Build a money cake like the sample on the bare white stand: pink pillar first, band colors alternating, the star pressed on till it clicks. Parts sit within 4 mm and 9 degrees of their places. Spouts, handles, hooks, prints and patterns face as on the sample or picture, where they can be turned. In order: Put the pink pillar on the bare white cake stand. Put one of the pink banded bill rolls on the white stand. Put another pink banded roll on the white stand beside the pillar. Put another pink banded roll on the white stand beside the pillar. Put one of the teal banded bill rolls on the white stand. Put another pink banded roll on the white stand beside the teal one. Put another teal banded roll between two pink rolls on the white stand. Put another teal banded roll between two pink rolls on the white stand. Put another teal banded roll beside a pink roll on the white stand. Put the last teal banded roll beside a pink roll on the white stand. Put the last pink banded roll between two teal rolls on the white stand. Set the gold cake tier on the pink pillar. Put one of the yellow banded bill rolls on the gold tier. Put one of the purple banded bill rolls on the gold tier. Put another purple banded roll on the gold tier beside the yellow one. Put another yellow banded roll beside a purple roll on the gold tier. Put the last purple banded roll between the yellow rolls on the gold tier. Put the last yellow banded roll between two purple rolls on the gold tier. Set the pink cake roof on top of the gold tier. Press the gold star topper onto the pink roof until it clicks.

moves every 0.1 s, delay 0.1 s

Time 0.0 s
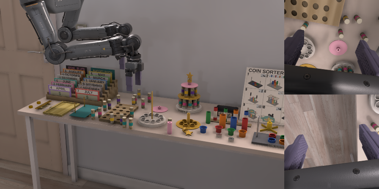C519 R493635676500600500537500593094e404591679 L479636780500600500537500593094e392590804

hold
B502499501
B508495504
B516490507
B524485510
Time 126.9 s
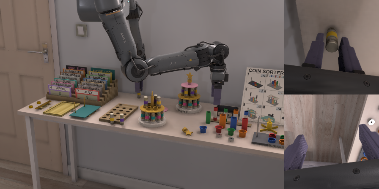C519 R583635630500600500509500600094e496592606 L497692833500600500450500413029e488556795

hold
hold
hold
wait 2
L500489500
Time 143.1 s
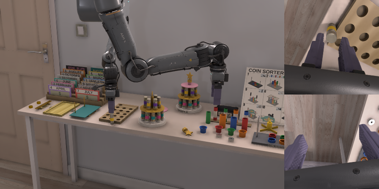C519 R583635630500600500509500600094e496591606 L461684725500600500504500600029e470565788

L500520499500501500500
L500518499
L500511500500500500488
L500505500
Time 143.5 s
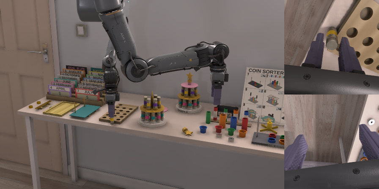C519 R583635630500600500509500600094e496591606 L461691725500600500505500600029e469569784

L500502499
hold
hold
hold
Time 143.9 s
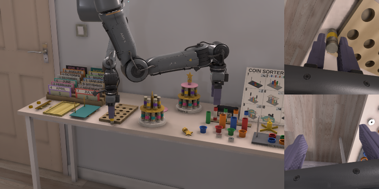C519 R583635630500600500509500600094e496591606 L461692725500600500505500600020e469570784

hold
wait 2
L500488500
L502476501
L511469504500496500500
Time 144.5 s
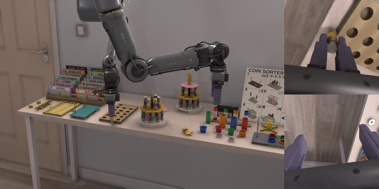C519 R583635630500600500509500600094e496591606 L461687725500600500505500600019e469567786

L522466505500491500500
L530465507500489500500
L533466508500489500500e517474518
L534466508500489500500e519474517
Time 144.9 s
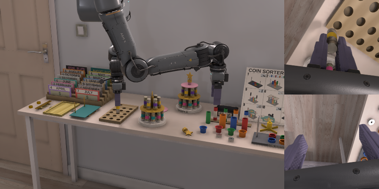C519 R583635630500600500509500600094e496591606 L473672728500600500490500599019e474556795

L535467508500489500500
L535467509500490500500
L536468509500490500500
L537471509500489500500
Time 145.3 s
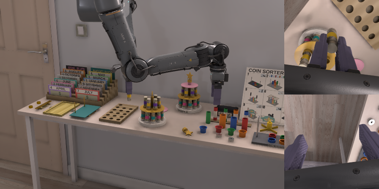C519 R583634630500600500509500600094e496592606 L489657732500600500474500597019e482544801

L539475509500489500500
L540484510500489500500
L538494510500490501500
L531505508500492501500
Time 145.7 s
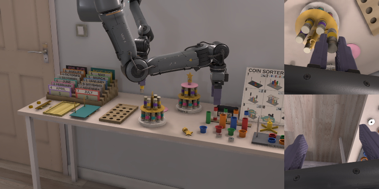C519 R583635630500600500509500600094e496592606 L506649737500600500458500591019e488540803

L523511505501493500500
L511509502
L503503501500499500500
hold
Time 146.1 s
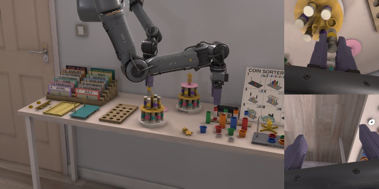C519 R583635630500600500509500600094e496592606 L512652739500600500453500588019e489543801

L500500500
hold
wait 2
L499500500
hold
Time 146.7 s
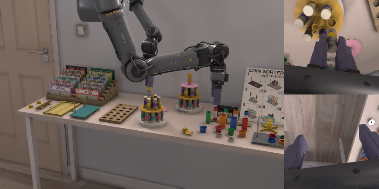C519 R583635630500600500509500600094e496592606 L512652739500600500453500588019e489543801

hold
hold
L500514499
L500527499
L499532499
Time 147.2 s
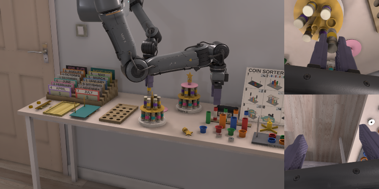C519 R583635630500600500509500600094e496592606 L512657739500600500453500588019e488547800

L499530500
L500523500
L500515500
L500509500
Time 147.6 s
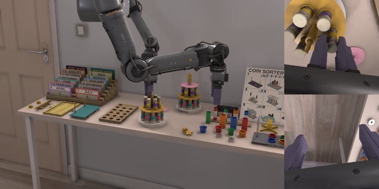C519 R583635630500600500509500600094e496592606 L512668738500600500453500588019e486553796

L500505500500500500510
hold
hold
hold
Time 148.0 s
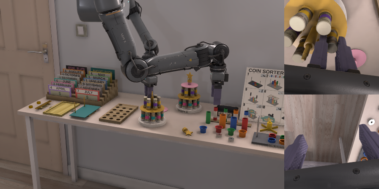C519 R583635630500600500509500600094e496592606 L512670738500600500453500588026e486554796

hold
hold
L500488500
L501475502500501500500
L507470514500506500500
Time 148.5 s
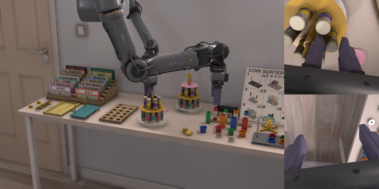C519 R583635630500600500509500600094e496592606 L512666738500600500453500588029e487551798

L512474527500511500500
L516492537500514500500
L517513541500515500500
L517526539500514500500
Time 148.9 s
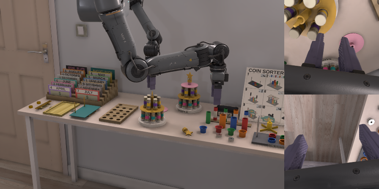C519 R583635630500600500509500600094e496592606 L517660751500600500469500595029e489540802

L516531538500514500500
L515534535500514500500
L515535533500514500500e505518491
L514535530500514500500e507520489
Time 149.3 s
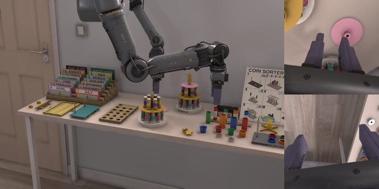C519 R583635630500600500509500600094e496591606 L524674768500600500490500600029e490546800

L512535528500513500500
L507532520500511500500
L505526512501509499500
L503515506501505500500
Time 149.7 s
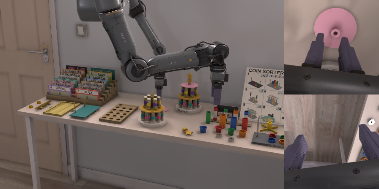C519 R583635630500600500509500600094e496591606 L529689779500600499509501600029e493556794

L501505502
L501500501
hold
L500502499
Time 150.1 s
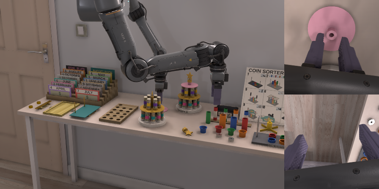C519 R583635630500600500509500600094e496591606 L529691780500600500512500599029e493557793

L500515501
L500526501
L500523499
L500512500500500499487
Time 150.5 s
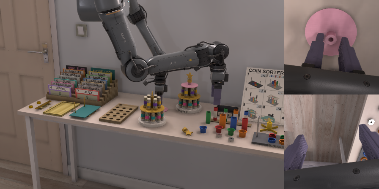C519 R583635630500600500509500600094e496591606 L529699780500600500512500599029e494564788

L500505502
hold
L501501500
hold
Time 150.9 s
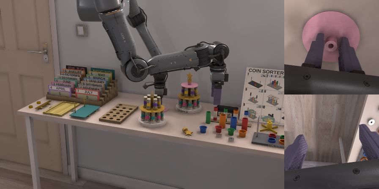C519 R583635630500600500509500600094e496591606 L529701780501600500512500599026e494565787

L500500500
hold
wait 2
L500488500
L499475499
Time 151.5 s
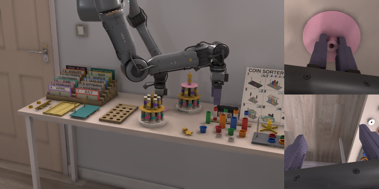C519 R583635630500600500509500600094e496591606 L529699780501600500512500599020e494563789

L498465495
L496459486
L494457477
L493458472
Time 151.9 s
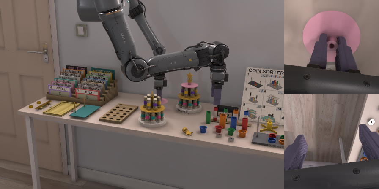C519 R583635630500600500509500600094e496591606 L528682774501600500512500599020e491550798

L491461468
L491463466
L490463464
L490464464
